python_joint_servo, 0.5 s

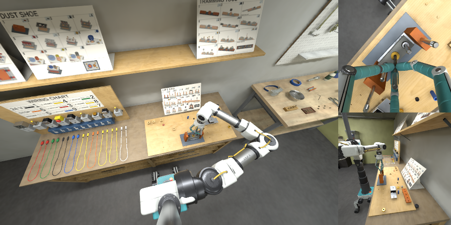R joints 89 79 -87 120 -90 91 -152, 376 -322 175, 0 0 -100, 98 22 0, 3, tips 0 -7 199, 7 5 198, -7 4 199. Torso joints 433. Base. Camera 49 -25 1085, 53 -11 -84, -21 -98 0
arm.servo_j([1.545, 1.380, -1.518, 2.090, -1.569, 1.594, -2.654])
arm.gripper.move(0.003)
arm.move_thumb(0.000, -0.007, 0.199)
arm.move_index(0.007, 0.005, 0.198)
arm.move_middle(-0.007, 0.004, 0.199)
torso.move(0.433)
base.move(0.000, 0.000, 0.000)

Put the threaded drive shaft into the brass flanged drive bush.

arm.servo_j([1.543, 1.380, -1.528, 2.088, -1.572, 1.582, -1.716])
arm.gripper.move(0.000)
arm.move_thumb(0.000, 0.002, 0.196)
arm.move_index(-0.005, -0.003, 0.193)
arm.move_middle(0.005, -0.002, 0.194)
